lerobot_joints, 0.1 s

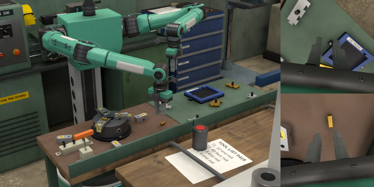R joints 94 -8 -109 44 -72 80 -66, 720 88 70, -1 0 -100, 90 43 -1, 23. L joints 113 60 -106 117 -78 89 -88, 501 294 183, -1 0 -100, -59 81 0, 20. Torso joints 639. Camera 2176 -731 937, -82 40 -42, 45 89 -3
{"right_j1.pos": 94.5, "right_j2.pos": -7.5, "right_j3.pos": -109.2, "right_j4.pos": 44.1, "right_j5.pos": -72.3, "right_j6.pos": 79.7, "right_j7.pos": -66.2, "right_grip.pos": 21, "left_j1.pos": 113.4, "left_j2.pos": 59.8, "left_j3.pos": -106.2, "left_j4.pos": 117.3, "left_j5.pos": -77.7, "left_j6.pos": 88.6, "left_j7.pos": -88.0, "left_grip.pos": 18, "t1.pos": 638.5}

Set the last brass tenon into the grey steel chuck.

{"right_j1.pos": 92.4, "right_j2.pos": -9.9, "right_j3.pos": -109.7, "right_j4.pos": 40.2, "right_j5.pos": -72.9, "right_j6.pos": 78.5, "right_j7.pos": -64.8, "right_grip.pos": 21, "left_j1.pos": 113.4, "left_j2.pos": 59.7, "left_j3.pos": -106.2, "left_j4.pos": 117.4, "left_j5.pos": -77.7, "left_j6.pos": 88.6, "left_j7.pos": -87.8, "left_grip.pos": 18, "t1.pos": 638.6}
